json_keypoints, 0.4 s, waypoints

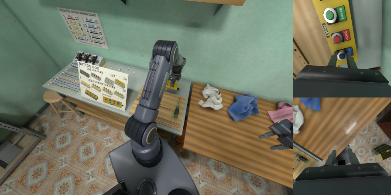R 523 -117 1036, 0 0 -100, -8 -100 0, 39. L 504 476 859, 0 0 -100, 95 33 0, 29. Base. Head 60 55. Camera 10 63 1531, 29 49 -82, 86 -50 0
{"right": {"points": [523.2, -117.8, 1156.5, 525.4, -88.0, 1036.5, 521.0, -147.0, 1036.4]}, "left": {"points": [504.3, 475.7, 979.0, 527.3, 484.0, 859.0, 481.1, 468.1, 859.0]}, "base": [0.0, 0.0, 0.000], "head": [1.043, 0.964]}

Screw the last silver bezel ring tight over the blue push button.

{"right": {"points": [523.3, -117.8, 1156.4, 525.6, -88.0, 1036.4, 521.1, -146.9, 1036.3]}, "left": {"points": [504.7, 476.2, 978.8, 513.3, 470.5, 858.8, 496.6, 482.2, 858.8]}, "base": [-0.1, 0.1, 0.000]}
